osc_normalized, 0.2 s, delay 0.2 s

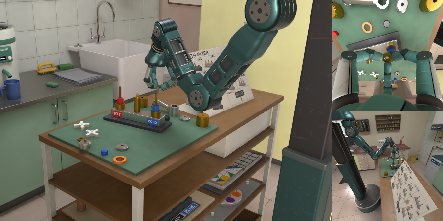R 521 -29 159, 1 -1 -100, -89 46 -1, 18, tips 0 -21 136, 16 9 136, -11 6 136. Base. Camera -417 900 568, 65 -68 -35, -71 -70 4

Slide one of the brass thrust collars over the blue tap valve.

[-0.014, 0.024, 0.002, 0.000, 0.000, 0.000, 0.95, 0.000, -0.012, 0.007, 0.016, 0.012, 0.016, -0.015, 0.012, 0.016, 0.000, 0.000, 0.000]
